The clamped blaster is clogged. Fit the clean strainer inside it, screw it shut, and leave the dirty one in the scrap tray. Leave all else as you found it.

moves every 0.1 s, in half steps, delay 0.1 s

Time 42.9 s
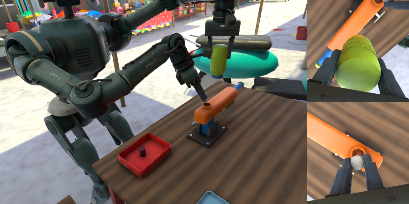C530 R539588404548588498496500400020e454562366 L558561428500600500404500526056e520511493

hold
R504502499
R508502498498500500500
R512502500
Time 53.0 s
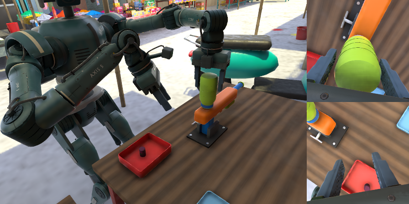C530 R506578379547588498497500400046e425562341 L544579404499600500589501455069e520529476

L500498500500388500500
L498500500500386500500
L500500500502386500500
L500500500502386500500
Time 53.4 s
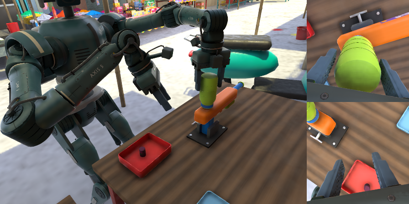C530 R506578379547588498497500400046e425562341 L544579404499600500594501533069e520527476

R500500500 L500500500502388498500
L500500500500388498500
L500500500500388500500
L500500500500386500500e496486499
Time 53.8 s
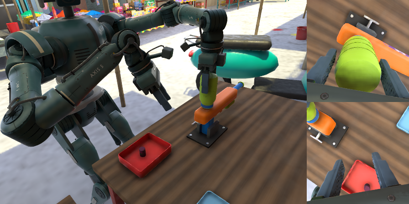C530 R506578379547588498497500400046e425562341 L544579404500600500541500591069e519525475

L500500500502384500500
L498500500502384500500
L500500500500386500500
L500500500500394500460
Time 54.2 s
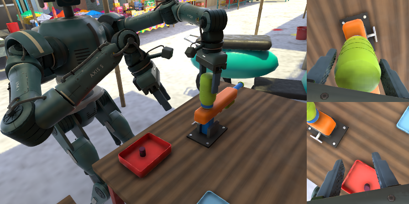C530 R506578379547588498497500400046e425562341 L544579404500600500461499592069e519523475

L500500500500430500460
L500500500500474500460
L500500502500534500460
L500500502500582500490
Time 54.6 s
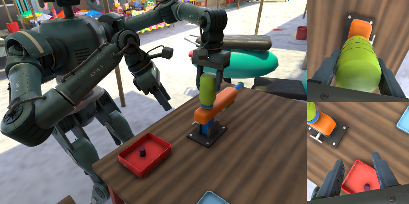C530 R506578379547588498497500400046e425562341 L544579404500600500430500571057e518522475

L500500502500604500490
L500500500500608500490
L500500500500608500500
L500500500500608500500
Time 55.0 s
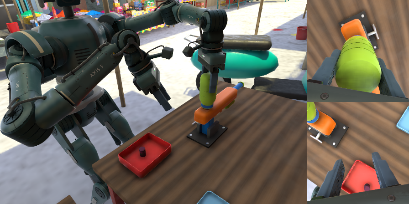C530 R506578379547588498497500400046e425562341 L544579404500600500495500600057e519524475

L500500500498608500500
L500500500498606500500
L500500500498608502500
L500500500498606502500
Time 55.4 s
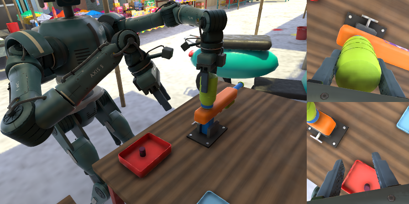C530 R506578379547588498497500400046e425562341 L544579404500600500566500575057e520526475

L500500500498608502500e500500502
L500500500498608502500
L500500500498608502500
L500500500498606502500
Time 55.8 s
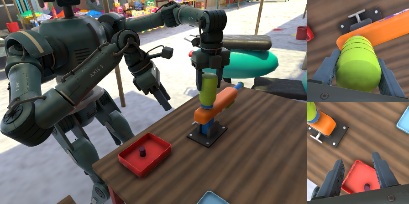C530 R506578379547588498497500400046e425561341 L544579404501600500600499507057e520526476

L500500500500606502500
L498500500500606502500
L498500500500608502500
L498500500500608502500
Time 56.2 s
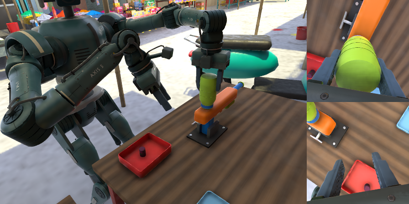C530 R506578379547588498497500400046e425562341 L544579404501600500577499437057e520528476

L498500500500608502500
L498500500500608502500
L498500500500606502500
L498500500500606502500
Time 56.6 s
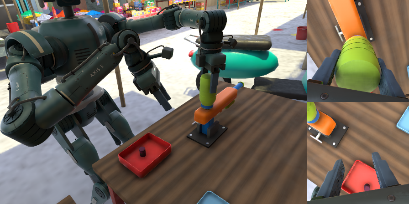C530 R506578379547588498497500400046e425562341 L544579404501600500510499401057e521529476

L498500500500606502500
L498500500502608502500
L498500500502610502500
L498500502502602502500
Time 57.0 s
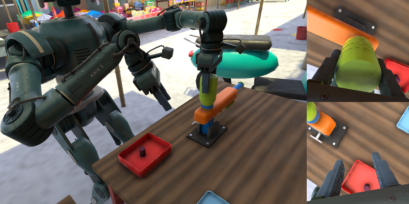C530 R506578379547588498497500400046e425562341 L544579404500600499438500421057e521531476

L498500502502564502500
L498500502502526502500
hold
hold
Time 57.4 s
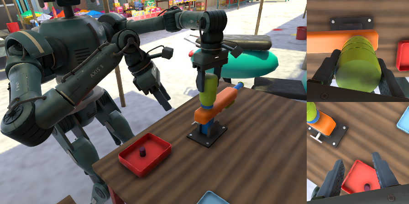C530 R506578379547588498497500400046e425562341 L544580404500600499413500451057e521531476

L498500502502454502512
L498500502502408502500
L500498500502386500500e495488497
L500500500502386500500
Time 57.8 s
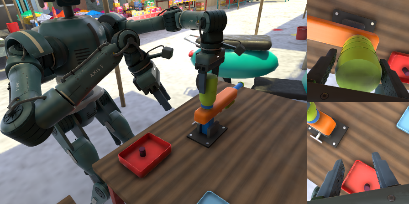C530 R506578379547588498497500400046e425562341 L544580405500600500440500420069e521531476

L500500500500386500500
L500500500500386500500
L502500500500386500500
L500500500500386500500
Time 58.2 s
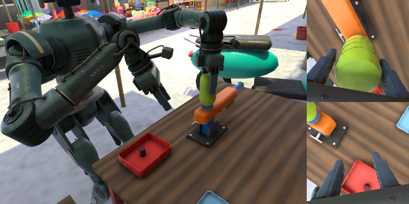C530 R506578379547588498497500400046e425562341 L544579404500600500517500401069e521529476

L500500500500386500500
L500500500500386500500
L500500500500388500500
L500500500500388500500
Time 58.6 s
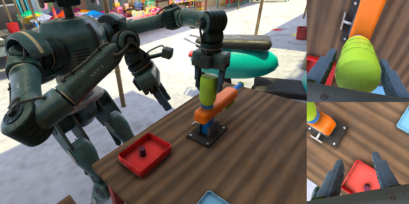C530 R506578379547588498497500400046e425562341 L544580404500600500584500445069e520529476

L500498500502388500500e495486497
L500500500502388500500
L500500500500386500500
L500502500500386500500
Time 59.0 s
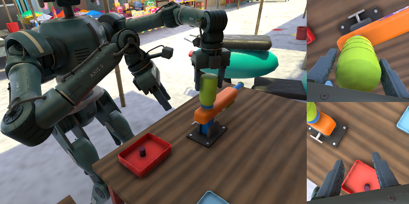C530 R506578379547588498497500400046e425561341 L544579404500600501597500523069e520527475

L500500500500386500500
L500500500502386500500
L500500500502386500500
L500500500500388500500
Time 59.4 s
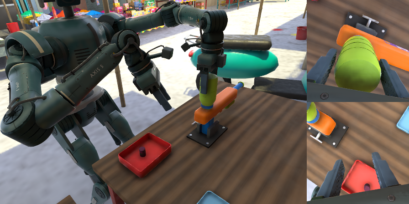C530 R506578379547588498497500400046e425562341 L544579404499600500549500587069e520526475

L498500500500388500500
L500500500502388500500
L500500500502388500500
L500500500502394500460e492484502
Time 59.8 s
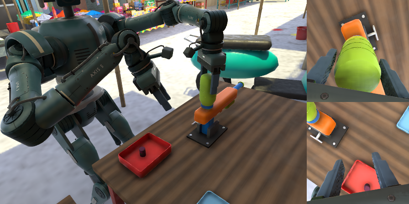C530 R506578379547588498497500400046e425562341 L544579404499600500471499596069e519524475

L500500500500430500460
L500498500500478500460
L500500500500538500460
L500500502500586500490
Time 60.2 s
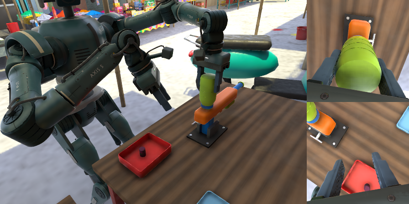C530 R506578379547588498497500400046e425562341 L544579404499600500438500578057e518522475

L500500500500610500490
L500500500500612500490
L500500500498614500500
L500500500498614500500
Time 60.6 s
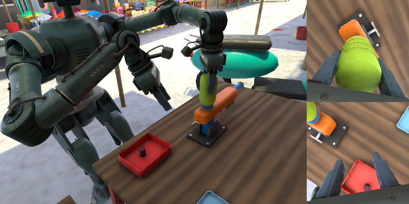C530 R506578379547588498497500400046e425562341 L544580404500600501509499600056e519524475

L500500500498614500500
L500500500498614502500
L500500500498614502500
L500500500498614502500
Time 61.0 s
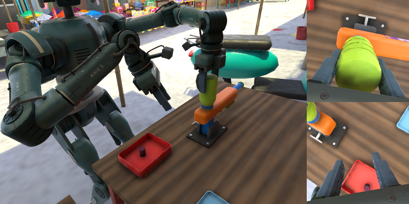C530 R506578379547588498497500400046e425562341 L544580404500600501579499561056e520526475

L500500500498614502500
L500500500498616502500
L500500500498612502500
L498500500500614502500
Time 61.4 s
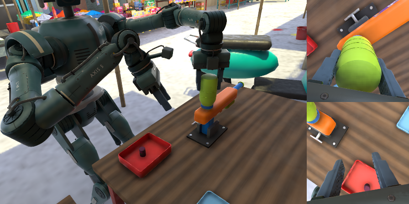C530 R506578379547588498497500400046e425562341 L544580404501600500599499484056e520528476

L498500500501614504500
L498500500501614504500
L498500500501614504500e499500494
L498500500501612504500
